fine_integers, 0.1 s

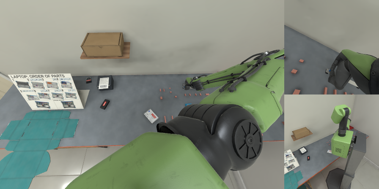R 315 -586 60, 2 -2 -100, 71 -70 3, 0, tips 17 39 106, 19 52 108, 7 45 63, -10 42 56. Base. Camera 108 -36 722, 44 -27 -86, -53 -85 0
31520,-58608,6016,28740,12080,164,0,1668,3936,10595,1906,5157,10825,660,4466,6284,-1021,4243,5612,0,0,0

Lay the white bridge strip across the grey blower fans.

31947,-58579,5812,28774,12074,31,0,1933,5009,10027,2097,4110,10095,659,4468,6275,-1019,4246,5604,-1345,17,-275
